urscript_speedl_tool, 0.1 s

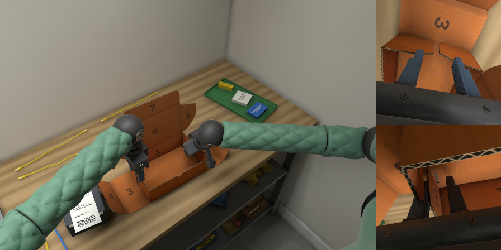R 16 886 732, -30 86 41, -80 1 -60, 25. L -162 838 592, 0 100 1, -59 0 81, 45. Base. Camera 920, 1 72 70, 100 -1 0

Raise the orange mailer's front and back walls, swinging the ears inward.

speedl(in_tool([0.000, -0.015, 0.004, 0.00, -0.05, -0.01]), a=5) # right
rq_move(198) # right
speedl(in_tool([-0.003, -0.004, 0.001, 0.00, 0.00, 0.00]), a=5) # left
rq_move(149) # left
set_base([0.000, 0.000, 0.00])
